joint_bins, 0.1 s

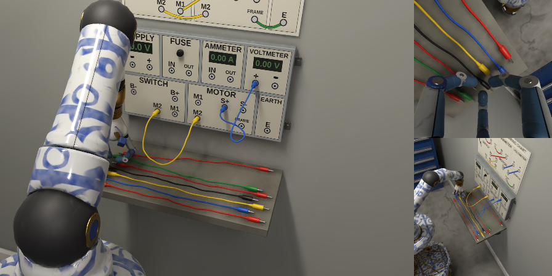R joints -9 44 19 90 -14 46 -76, 544 210 859, 1 7 -100, -31 95 6, 22, tips 0 -19 133, 17 9 132, -16 9 132. Torso joints 520. Base. Camera -290 -312 1456, 85 25 -47, 30 -95 5

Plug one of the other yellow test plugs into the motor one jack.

130 129 129 128 129 129 126 40 128 128 128 128 128 128 128 128 128 128 128 128 128
